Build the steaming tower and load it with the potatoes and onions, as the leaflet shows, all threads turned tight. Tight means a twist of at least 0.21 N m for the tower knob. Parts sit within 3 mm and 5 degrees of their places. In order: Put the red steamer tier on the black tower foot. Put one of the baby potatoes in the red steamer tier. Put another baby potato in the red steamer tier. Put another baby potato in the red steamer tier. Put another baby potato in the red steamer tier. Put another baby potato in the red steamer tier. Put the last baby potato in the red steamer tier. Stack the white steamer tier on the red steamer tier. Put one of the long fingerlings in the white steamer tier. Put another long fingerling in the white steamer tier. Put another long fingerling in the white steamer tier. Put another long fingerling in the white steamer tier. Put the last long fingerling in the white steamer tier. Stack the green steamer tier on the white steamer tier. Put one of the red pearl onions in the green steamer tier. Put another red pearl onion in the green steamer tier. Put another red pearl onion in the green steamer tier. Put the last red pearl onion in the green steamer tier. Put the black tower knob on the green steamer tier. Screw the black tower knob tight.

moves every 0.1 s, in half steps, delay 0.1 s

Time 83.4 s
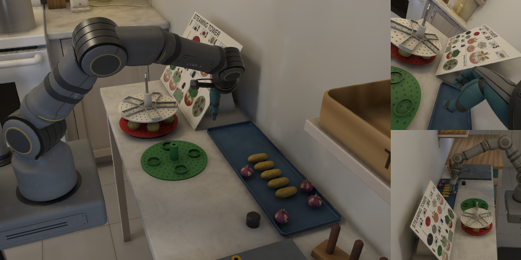C532 R515629483495600501499499600041t513513605i518566606m503566606e455559418

R598540438502466474500
R598546438502468474500
R595556441503470476500
R584562447504474480500
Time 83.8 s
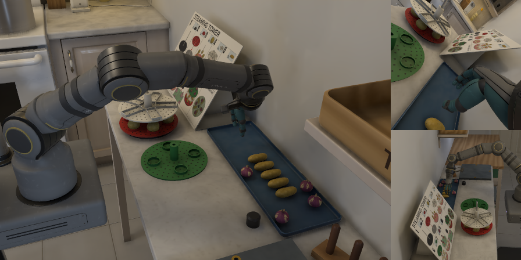C532 R532637472510599503478500598041t513513605i518566606m503566606e465571415

R561560460503480484500
R537550476503486489500
R515532489
hold
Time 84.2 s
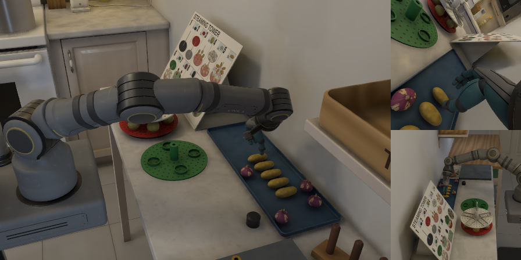C532 R542647466519598507466500594041t513513605i518566606m503566606e472584416

hold
hold
hold
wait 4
R499512503t500506500i500494500m501494500
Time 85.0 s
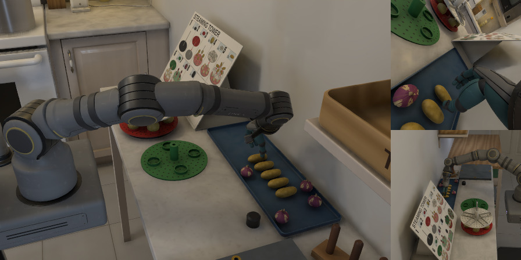C532 R543648466519598507466500594041t513513605i518566606m503566606e473585416

R499526503500502500500
R499534503i500494500m500494500
R500530500t500505499i500493499m500493499
R499518498t500505500i500493500m500493500
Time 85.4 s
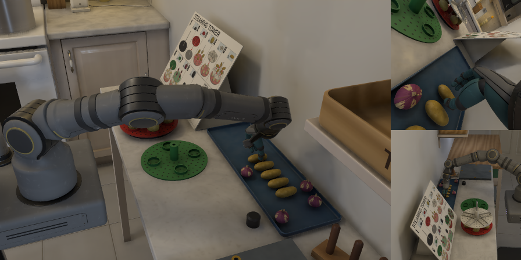C532 R543652466519598507467500594029t513518605i518560606m504560606e473586415

R499510498i500494500
Rt500503500i500495500m500494500
Rt500499500i500499500m500494500
Rt500504499i500496499m500498499
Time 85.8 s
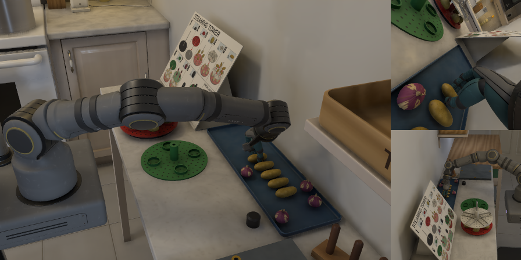C532 R542654466519598507467500594021t513521605i518554606m504554606e473587415

Rt500507498i500496498
Ri500496499
R500498500
R500494500m500498499
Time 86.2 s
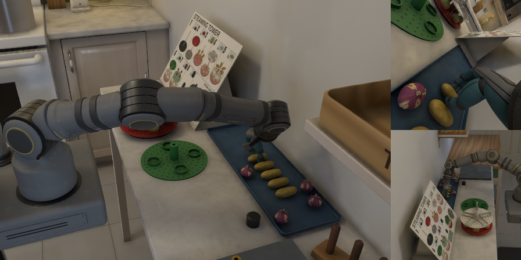C532 R542654466519598507467500594020t513521604i518554605m504554606e473587415

R501488502t501505499
R499472503
R494454506
R471434522502504499500
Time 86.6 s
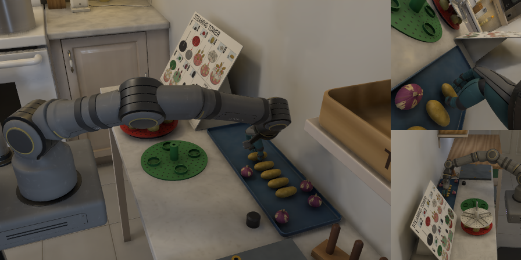C532 R542651466519598507467500594019t513522604i518554606m503553605e473586415

R445424540500506500500
R422428558500508500500
R409438566500510500500
R405450571501512502500
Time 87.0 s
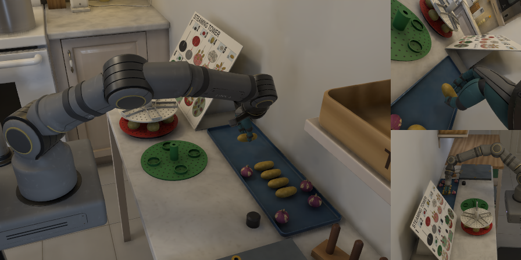C532 R533639473520598506470500595019t513522604i518554606m503553605e467575414

R403454572501512502500
R401460573501512502500
R399464573500512500500
R398468576500512500500
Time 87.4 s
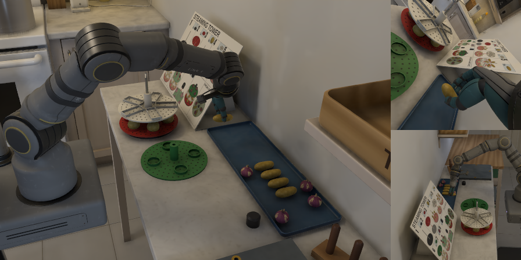C532 R516631486520598505478500597019t513522604i518554606m503553605e457561416

R399470578500512500500
R399474578501512502500
R398478576501512502500
R398484576500510500500
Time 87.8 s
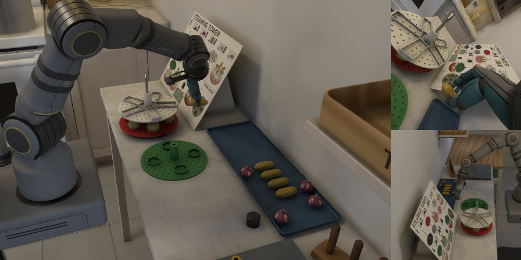C532 R499626500521598503485500599019t513522604i518554606m503553605e445551421

R398492576500510500500
R405510571502508499500
R417530562503508501500
R445546540
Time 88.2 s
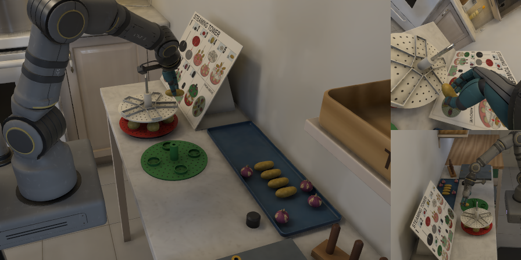C532 R481626513521598502491500600019t513522604i518554606m503553605e436547428

R473554521
R494546506
R500534500500500500500
hold
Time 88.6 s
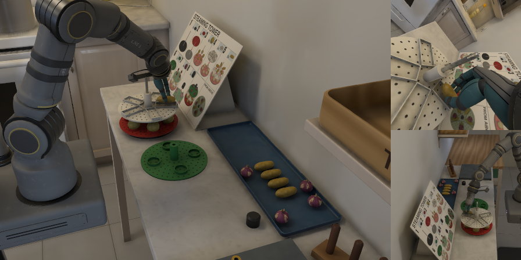C532 R476634517520598502493500600019t513522604i518554606m503553605e438548431

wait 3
R502500499
Rt500504500m500499500
Rt500501500i500499500m500499500
R501500497t500499500i500501500m500501500
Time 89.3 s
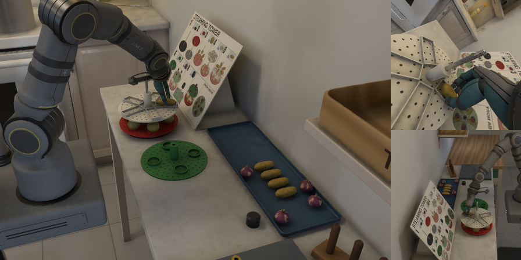C532 R476636517521598502493500600020t513521604i518554606m503553605e439548431

Ri500502500m500502500
R501496497t500498500i500502500m500503500
R503474497t500496500i500506500m500506500
R512450490t500491500i500511500m500511500
